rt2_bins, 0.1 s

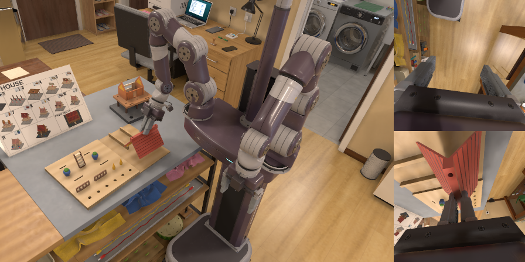R 193 -371 141, 49 1 -87, -3 100 0, 12. L 302 203 298, 0 0 -100, 0 100 0, 94. Base. Camera 867 450 1013, -62 -48 -63, -68 73 11

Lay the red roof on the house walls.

0 128 128 148 128 128 128 255 128 128 128 128 128 128 0 128 128 128
